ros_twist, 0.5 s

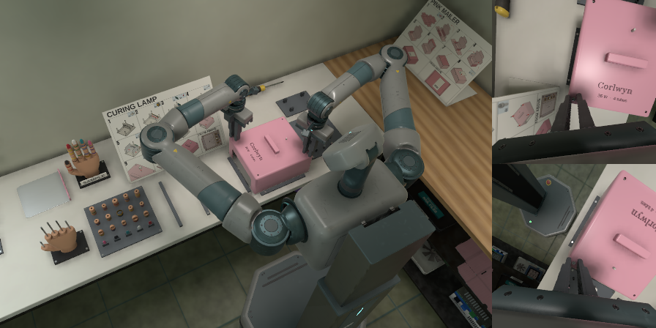R 381 -129 128, 0 0 -100, 93 37 0, 15. L 572 84 127, 0 0 -100, -94 -33 0, 15. Base. Camera -354 589 1464, 49 -30 -82, -47 -88 4

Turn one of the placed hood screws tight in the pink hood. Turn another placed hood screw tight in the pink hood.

right_twist: {linear: {x: 0.000, y: 0.000, z: -0.001}, angular: {x: 0.01, y: 0.00, z: 2.04}}
right_gripper: {position: 0.015}
left_twist: {linear: {x: 0.000, y: 0.000, z: 0.000}, angular: {x: 0.00, y: 0.01, z: 2.03}}
left_gripper: {position: 0.015}
cmd_vel: {linear: {x: 0.000, y: 0.000}, angular: {z: 0.000}}
